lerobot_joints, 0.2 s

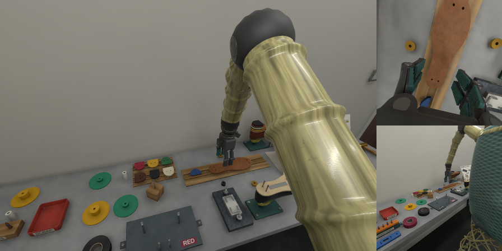R joints 126 -9 -7 91 19 -36 63, 816 -204 90, 0 0 -100, -97 -26 0, 72. Torso joints 688. Base. Camera 139 -2 737, 84 -1 -54, -2 -100 0
{"j1.pos": 125.8, "j2.pos": -8.5, "j3.pos": -7.2, "j4.pos": 91.4, "j5.pos": 18.8, "j6.pos": -36.1, "j7.pos": 62.5, "grip.pos": 64, "t1.pos": 688.4, "forward.pos": 0.0, "left.pos": 0.0, "turn_left.pos": 0.0}

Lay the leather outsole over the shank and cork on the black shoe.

{"j1.pos": 124.4, "j2.pos": -8.4, "j3.pos": -7.1, "j4.pos": 91.0, "j5.pos": 18.9, "j6.pos": -35.0, "j7.pos": 62.4, "grip.pos": 64, "t1.pos": 688.3, "forward.pos": -0.3, "left.pos": 0.0, "turn_left.pos": 0.0}
